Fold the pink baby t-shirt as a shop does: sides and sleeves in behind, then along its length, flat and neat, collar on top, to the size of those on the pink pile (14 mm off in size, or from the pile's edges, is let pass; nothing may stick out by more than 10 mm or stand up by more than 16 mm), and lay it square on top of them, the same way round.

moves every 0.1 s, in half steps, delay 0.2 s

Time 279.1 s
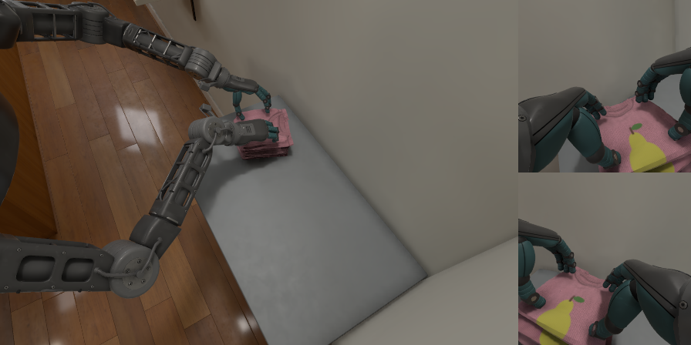C558 R504679396520590538595472517068t515506625i521589625m504589625r488590622e435653289 L500680420531590470405528484069t516495624i521411626m504411625r488410622e377631463

R491504498t499497499 L489504499t498502500
R491502498t499496499 L489504499t498504500
R491502498t499495499 L489504499t498505500
Rt499495500
R496502499 L494504500t499506500
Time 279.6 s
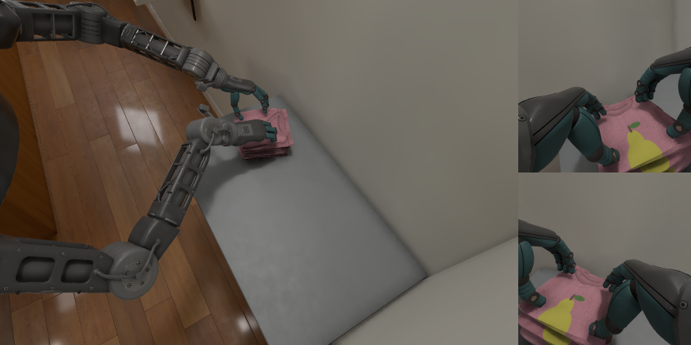C558 R502679396520590538595472516068t516506624i521589625m504589625r488590622e435654289 L498680420532590470405528484066t515492624i521411626m504411625r488410622e375632463

Rt498496500 L494504500
Lt499506500
hold
R498502499
hold
Lt499503499
Rt498498499
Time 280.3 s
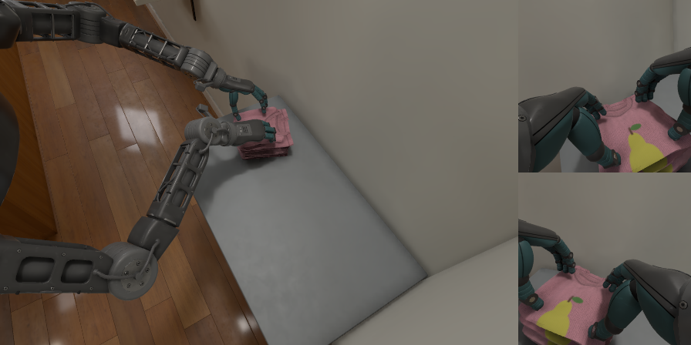C558 R501679396520590538595473516071t515503625i521589625m504589625r488590622e435654288 L497680420532590471405528484071t515497625i521411626m504411625r488410622e374632464

hold
Rt498499499
hold
R498500499 L498502499t499502500
R499498498 L498500499
R500498500
R500498500 L498500501
R498500501t499500500 L498500501
R496500499t499500501 L496500499t499501500
